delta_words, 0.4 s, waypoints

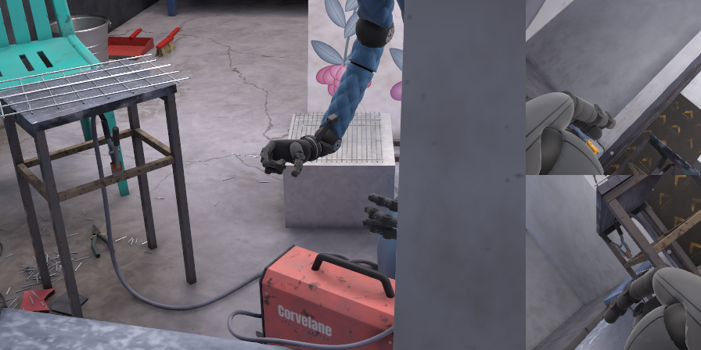R -4 767 1526, -15 13 -98, -96 -25 11, 34, tips 17 11 124, 26 78 125, 6 44 75, -13 40 67. L 203 657 1153, -63 -4 78, 75 24 62, 96, tips 17 13 122, 29 -106 123, 6 -107 125, -18 -107 121. Camera 1088, -3 46 89, 100 5 0

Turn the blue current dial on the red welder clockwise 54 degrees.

R left 15 down 23 near 55 tipaway 15 ccw 7 tipleft 7 close 14t500505500i500497500m500500501r500500501 L left 3 up 6 away 18 tipaway 0
